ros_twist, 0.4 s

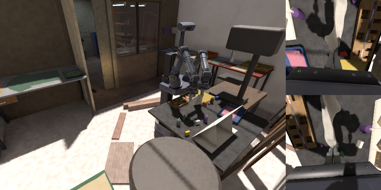R 401 -358 991, 0 0 -100, 99 -16 0, 2. L 428 -183 991, 0 0 -100, -99 15 0, 3. Base. Camera 989 -1538 1759, -64 58 -51, 67 74 0

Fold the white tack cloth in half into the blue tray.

right_twist: {linear: {x: 0.002, y: -0.004, z: 0.113}, angular: {x: 0.00, y: 0.00, z: 0.03}}
right_gripper: {position: 0.005}
left_twist: {linear: {x: 0.002, y: 0.004, z: 0.114}, angular: {x: 0.00, y: 0.00, z: 0.02}}
left_gripper: {position: 0.000}
cmd_vel: {linear: {x: 0.000, y: 0.000}, angular: {z: 0.000}}
